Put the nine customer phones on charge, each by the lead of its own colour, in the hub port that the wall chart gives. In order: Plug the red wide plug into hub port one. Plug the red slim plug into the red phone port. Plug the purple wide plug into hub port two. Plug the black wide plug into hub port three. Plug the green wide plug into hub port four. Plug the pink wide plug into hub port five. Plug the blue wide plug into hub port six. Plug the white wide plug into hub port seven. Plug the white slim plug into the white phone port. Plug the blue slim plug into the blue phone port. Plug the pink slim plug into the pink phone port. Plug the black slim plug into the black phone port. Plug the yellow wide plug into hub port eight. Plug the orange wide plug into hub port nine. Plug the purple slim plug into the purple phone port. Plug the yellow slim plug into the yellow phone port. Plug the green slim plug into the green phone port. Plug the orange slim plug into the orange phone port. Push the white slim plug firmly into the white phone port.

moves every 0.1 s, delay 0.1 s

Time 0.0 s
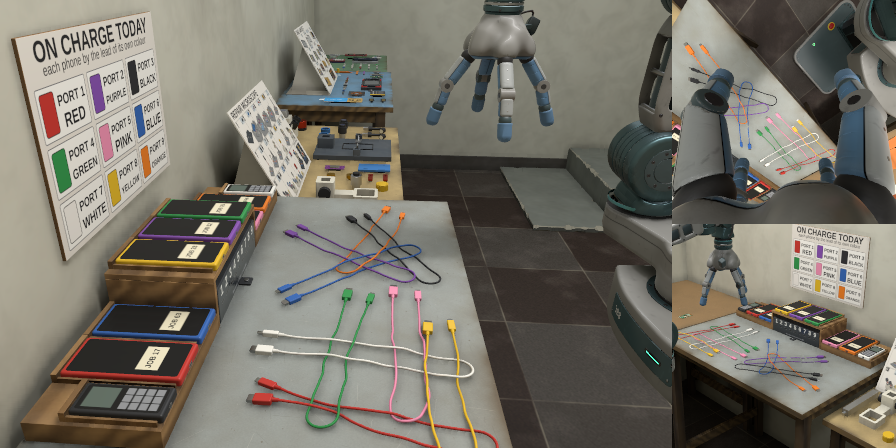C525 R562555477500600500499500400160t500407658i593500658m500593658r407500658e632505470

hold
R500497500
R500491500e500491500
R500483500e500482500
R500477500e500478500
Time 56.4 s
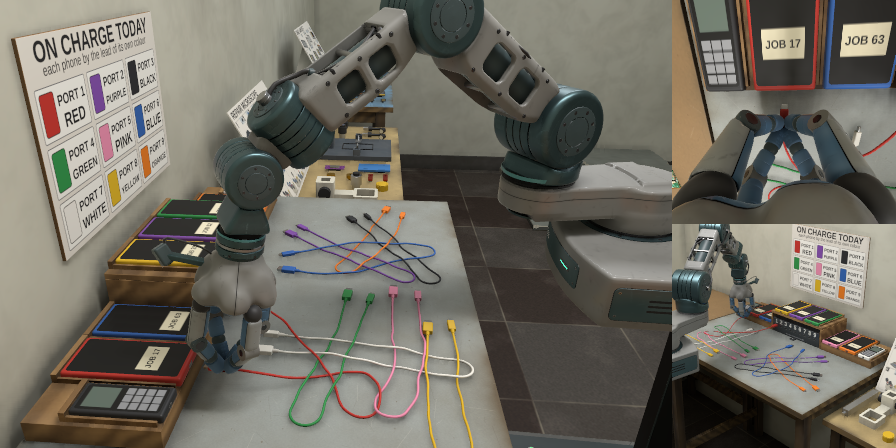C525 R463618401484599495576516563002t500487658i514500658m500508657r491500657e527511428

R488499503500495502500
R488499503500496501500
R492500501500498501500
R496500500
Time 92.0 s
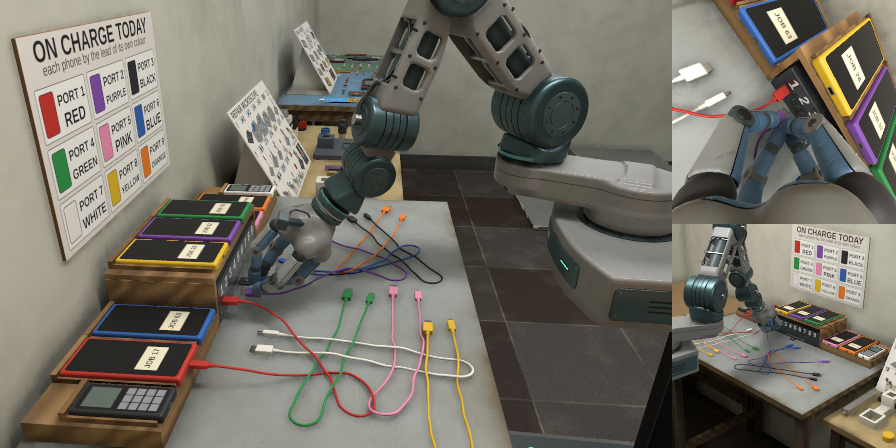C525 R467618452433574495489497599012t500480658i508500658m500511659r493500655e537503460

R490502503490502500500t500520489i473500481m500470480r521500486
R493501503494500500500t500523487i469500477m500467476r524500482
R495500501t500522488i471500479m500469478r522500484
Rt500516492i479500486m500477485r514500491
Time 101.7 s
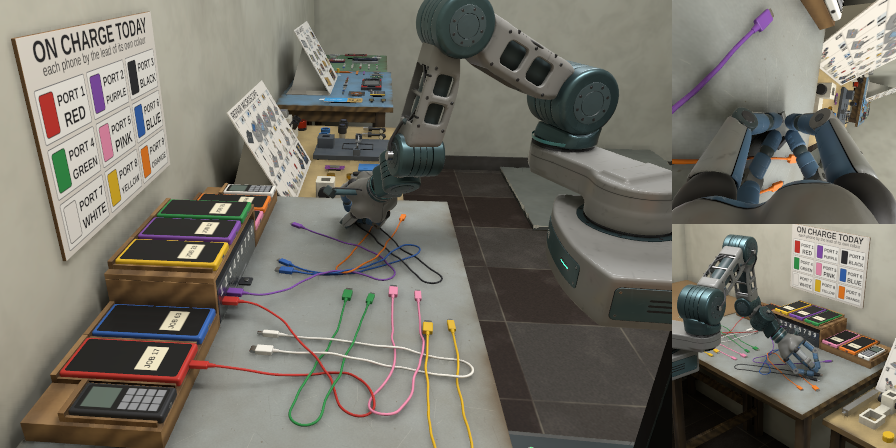C525 R509624536472563573562454564013t500483659i515500658m500515658r482500658e544519478

Ri494500500m500494500r508500499
Ri494500499m500494499r509500498
Rm500493499r509500498
R500500501t500502499i496500498m500496498r507500498
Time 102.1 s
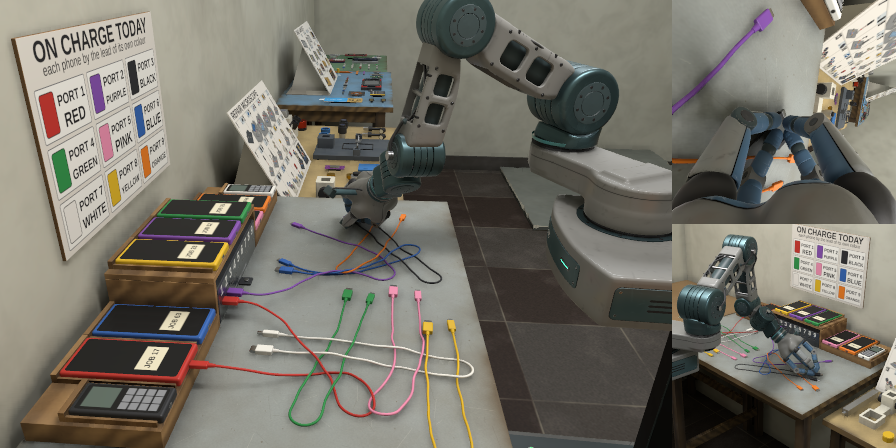C525 R509624536472563573562454563010t500482658i510500659m500512659r486500659e544519478

R500497501t500511495i482500490m500483490r518500490
R500492501t500521489i469500479m500470479r531500479
R500486500t500528482i461500468m500461468r539500468
R500483500t500524486i468500477m500468477r532500477
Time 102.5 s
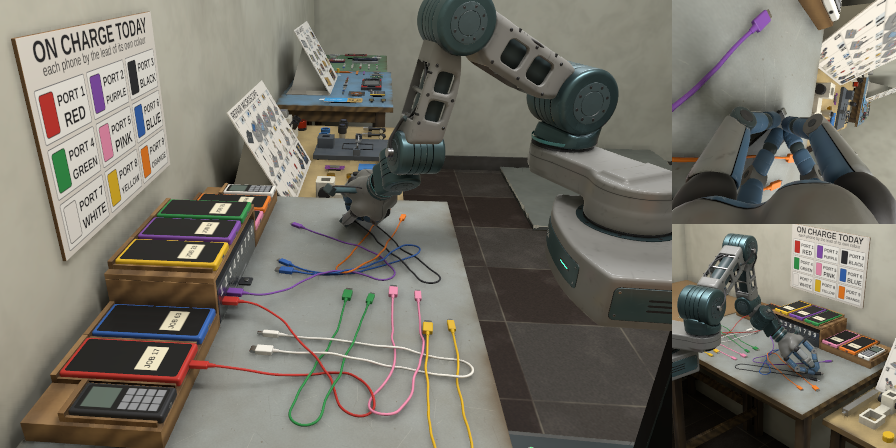C525 R509622536472563572562454564010t500481659i508500658m500510658r488500659e545517479

R500482500t500519490i477500485m500477485r522500486
R500489500t500516492i481500488m500480488r516500490
R500496500m500480488
Ri481500488
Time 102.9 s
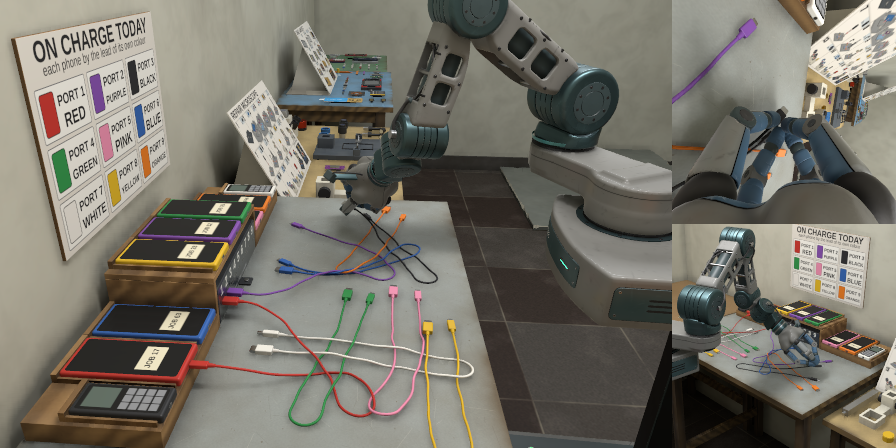C525 R510616536472563572562455564011t500480659i508500658m500510658r491500657e549512479

hold
R499500498500499500500
R493500487498496501500
R487500474496492502500
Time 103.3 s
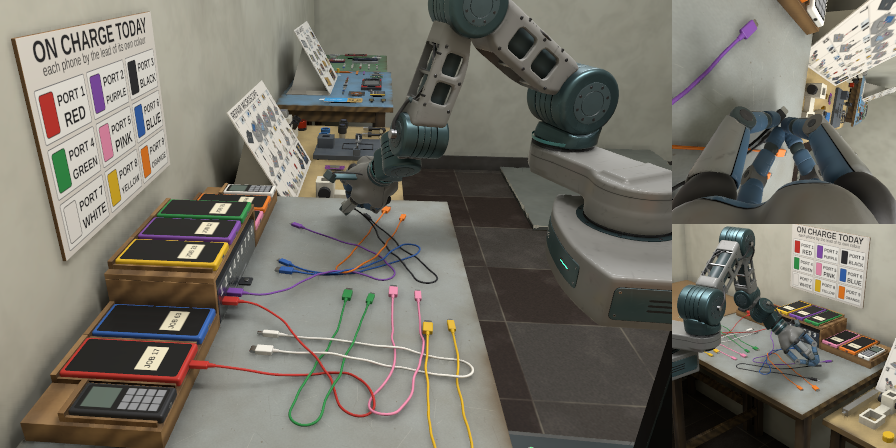C525 R509616535471563572562455565011t500480659i508500658m500511658r491500657e549512479

R482501462494488503500
R478502455493485503500
R476501452493484503500
R476501452492484503500t500517491i479500486m500478486r518500488
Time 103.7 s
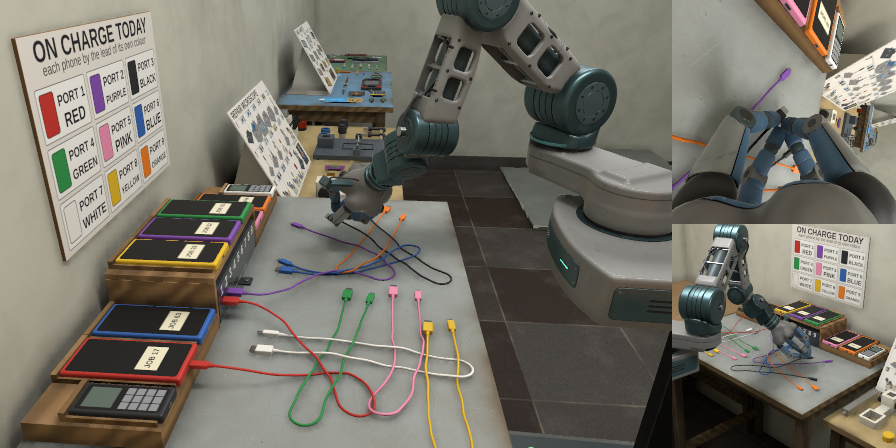C525 R500616518456567559550463579011t500480659i508500658m500511658r491500657e551509475

R476501452492483503500t500516492i481500488m500479488r517500490
R475501452492483502500t500519490i477500485m500476485r520500487
R475501452491483502500t500521489i474500482m500472482r523500485
R475500452491483502500t500524486i470500478m500469478r527500481
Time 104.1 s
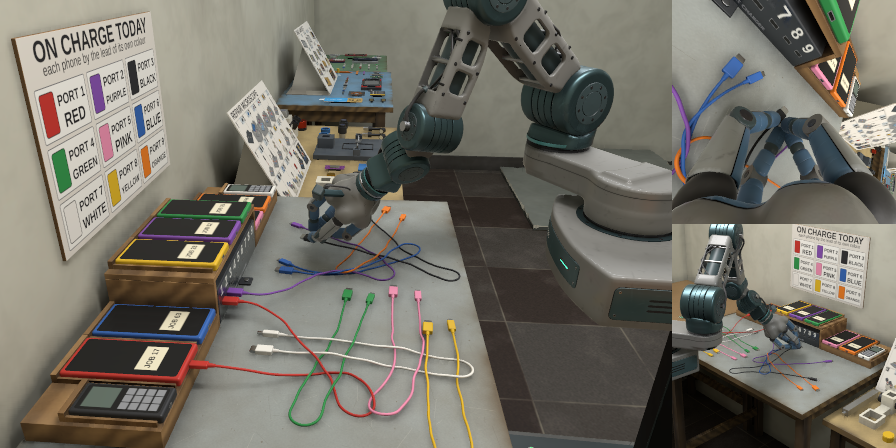C525 R489617496442571539530475592011t500480659i508500658m500510658r491500657e553506471

R475501452491483501500t500526485i468500475m500466475r530500478e502499505
R475501453491483500500t500528483i465500472m500463472r532500475e499502506
R475501454492483500500t500529482i464500470m500462470r533500473
R476501455492483500500
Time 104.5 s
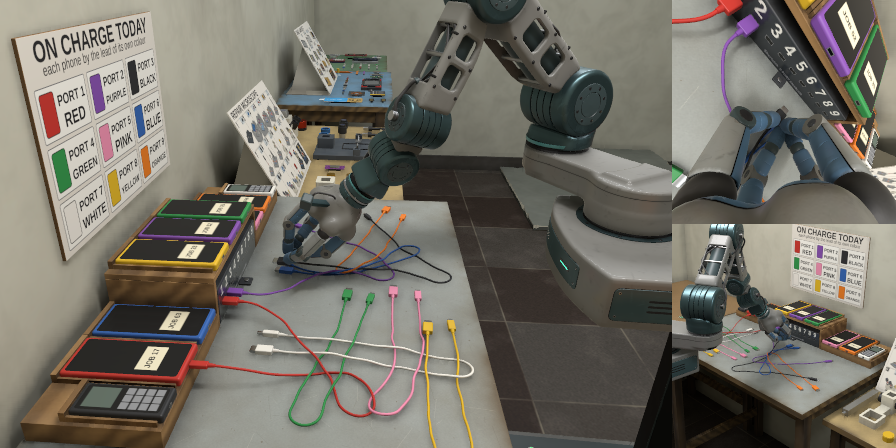C525 R478617475434574514506487599011t500480659i507500658m500510658r492500656e553506472

R480501463493486499500
R485500473494489499500
R492500485
R497500495
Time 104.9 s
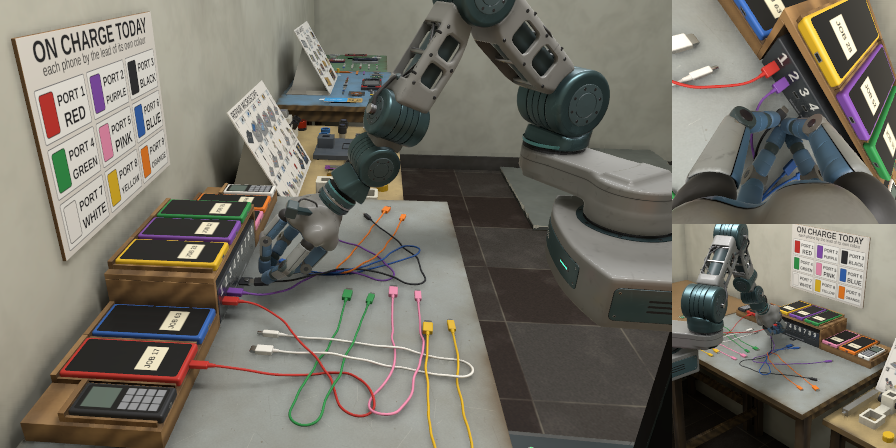C525 R470618460434575495488495599011t500480659i507500657m500510658r493500656e549507473

Rt500527484i467500474m500465473r530500477
Rt500522488i474500482m500472481r523500485
Rt500516492i482500489m500480488r515500491
hold
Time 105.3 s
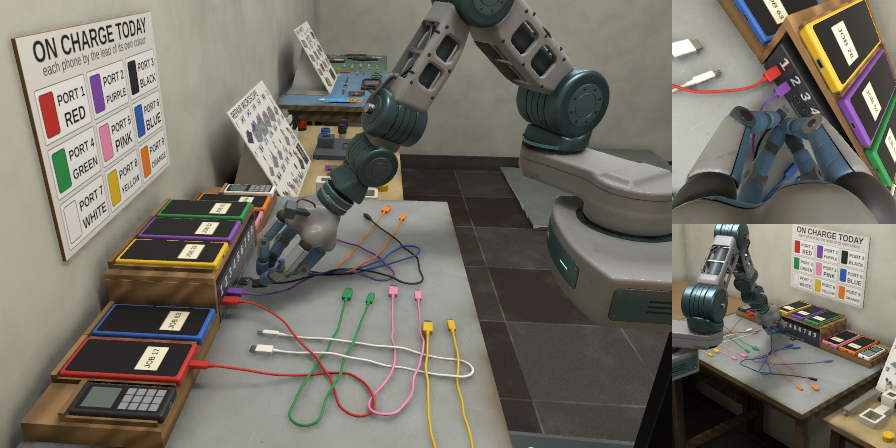C525 R470618459434575495487496599011t500480659i507500658m500510658r492500656e549507473

R496501501497502501500
R489502502491506504500
R485503503490508505500
R487502502492506504500
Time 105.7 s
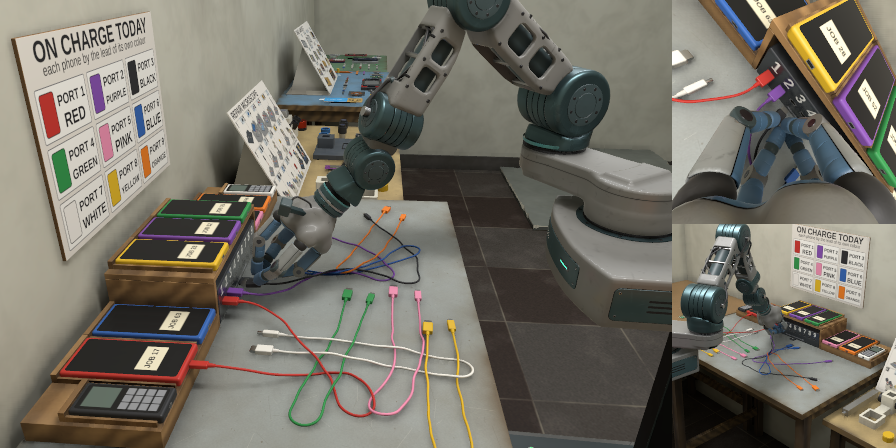C525 R467618460431572493493503600012t500480659i507500658m500511659r492500656e547509474

R492501500496503502500
R496500501
R498500500
R498500500
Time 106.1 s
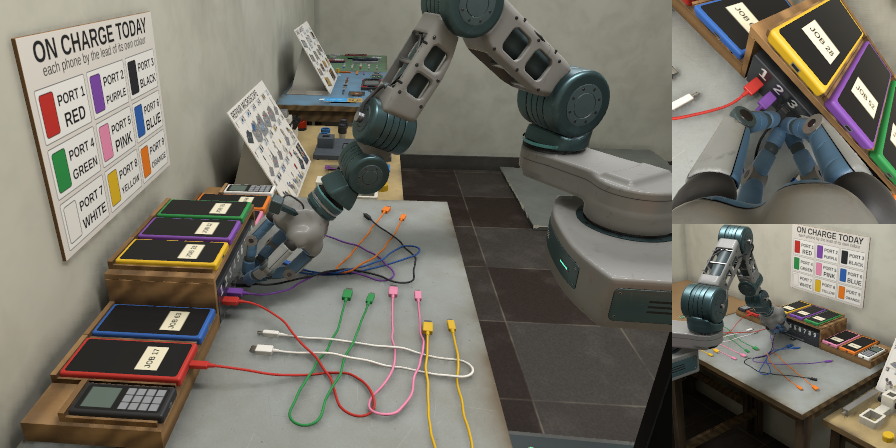C525 R463619460429570492497509600012t500480659i507500658m500511659r492500656e545511474

R498500500
R498500500t500517491i479500487m500477486r517500489
R497500500t500520489i476500483m500474483r521500486
Rt500522488i472500480m500470480r524500483
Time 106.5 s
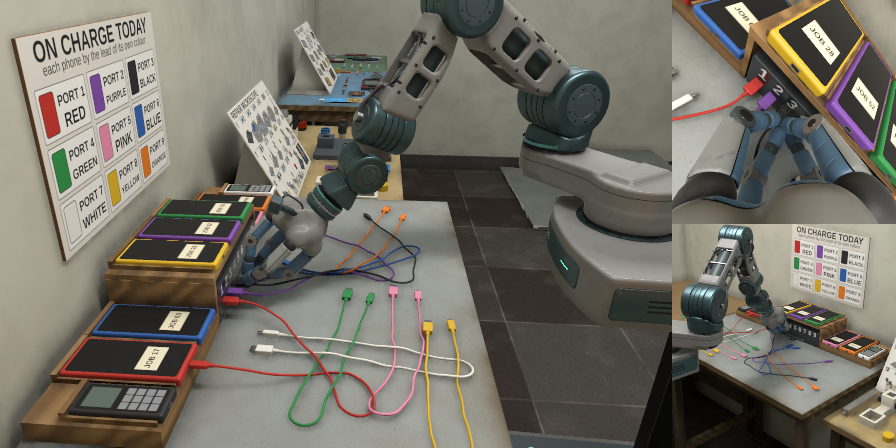C525 R463619460429570492497508600012t500480659i507500658m500511659r492500656e545511474

R497500500t500525486i469500477m500467477r527500480
Rt500527484i467500474m500464473r530500477
Rt500529482i464500470m500461469r533500474
hold
